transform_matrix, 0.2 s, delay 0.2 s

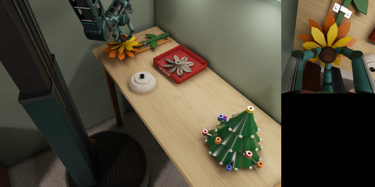R 245 387 115, 0 -1 -100, 17 -99 1, 43, tips 0 -30 152, 25 14 152, -26 15 152. Base. Camera 138 -679 805, 11 67 -73, 97 -23 -6
matrix: 0.986 0.166 -0.003 0.245 0.166 -0.986 -0.007 0.387 -0.004 0.007 -1.000 0.115; gripper: 0.043; thumb: 0.000 -0.030 0.152; index: 0.025 0.014 0.152; middle: -0.026 0.015 0.152
base: 0.000 0.000 0.000

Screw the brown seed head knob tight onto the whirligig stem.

matrix: 0.998 -0.063 -0.003 0.243 -0.063 -0.998 0.001 0.388 -0.003 -0.001 -1.000 0.116; gripper: 0.049; thumb: 0.000 -0.034 0.152; index: 0.028 0.017 0.152; middle: -0.029 0.017 0.152
